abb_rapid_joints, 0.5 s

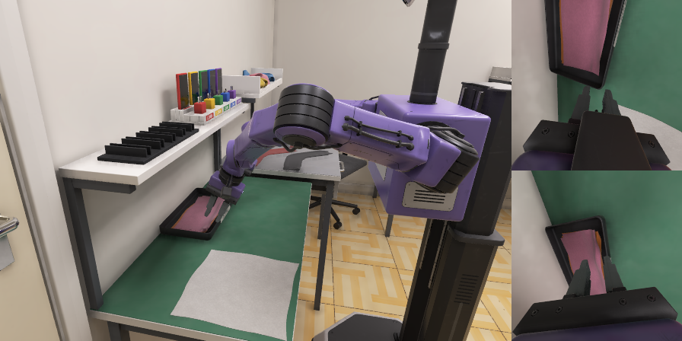R joints 89 36 81 97 43 85 133, 587 -122 809, 39 -1 -92, -92 2 -39, 27. L joints 113 23 52 96 -79 -60 0, 581 91 806, 39 -1 -92, -92 1 -39, 26. Torso joints 647. Base. Camera 310 873 1254, 18 -92 -35, -98 -19 2
T_ROB_R: MoveAbsJ [89.1,36.4,81.4,97.1,42.7,84.5,132.6], vmax, fine, tool0;
T_ROB_R: g_MoveTo 26.6;
T_ROB_L: MoveAbsJ [112.8,23.1,51.6,96.4,-78.8,-60.2,0.4], vmax, fine, tool0;
T_ROB_L: g_MoveTo 26.1;
Set_torso [647.4];
Set_base [0.0,0.0,0.0];

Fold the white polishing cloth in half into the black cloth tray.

T_ROB_R: MoveAbsJ [89.1,20.4,82.3,91.4,46.0,92.7,137.2], vmax, fine, tool0;
T_ROB_R: g_MoveTo 35.0;
T_ROB_L: MoveAbsJ [117.3,42.0,47.7,106.5,-73.8,-63.7,-12.0], vmax, fine, tool0;
T_ROB_L: g_MoveTo 36.0;
